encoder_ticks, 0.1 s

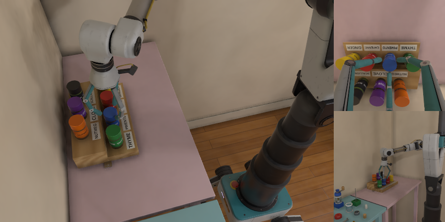R joints 82 43 -95 105 77 -81 2, 587 -185 107, 6 -3 -100, 46 89 0, 52, tips 0 -33 198, 27 16 198, -29 17 199. Torso joints 465. Base. Camera 528 386 796, -14 -60 -79, -98 22 0
2978,2537,962,3245,2922,1126,2066,52,0,-33,198,27,16,198,-29,17,199,465,0,0,2048

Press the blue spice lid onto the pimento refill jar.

3015,2559,990,3290,2972,1077,2077,58,0,-35,199,30,18,199,-31,18,199,465,0,0,2048
